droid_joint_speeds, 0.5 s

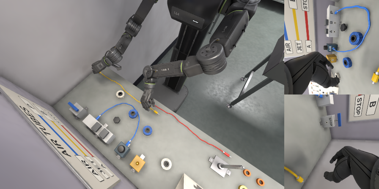R joints 24 22 -25 85 -21 -80 14, 573 -345 138, -8 -68 -73, 99 -12 0, 17, tips 13 19 104, 13 60 105, 5 37 62, -8 34 55, -18 33 50. L joints 83 9 -125 82 35 -81 72, 572 101 140, 13 67 -73, -98 19 1, 17, tips 13 -19 104, 13 -60 106, 6 -37 62, -8 -34 55, -18 -32 50. Torso joints 929. Base. Camera 818 240 851, -35 -29 -89, -62 79 -1

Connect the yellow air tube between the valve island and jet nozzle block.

[0.01, -0.01, -0.01, -0.02, -0.01, 0.00, 0.00, 0.80, 0.000, 0.000, 0.000, 0.000, 0.000, 0.000, 0.000, 0.000, 0.000, 0.000, 0.000, 0.000, 0.000, 0.000, 0.000, 0.00, 0.00, 0.00, -0.02, 0.00, 0.02, -0.01, 0.79, 0.000, 0.000, 0.000, 0.000, 0.000, 0.000, 0.000, 0.000, 0.000, 0.000, 0.000, 0.000, 0.000, 0.000, 0.000, 0.000, -0.088, -0.055, 0.005]
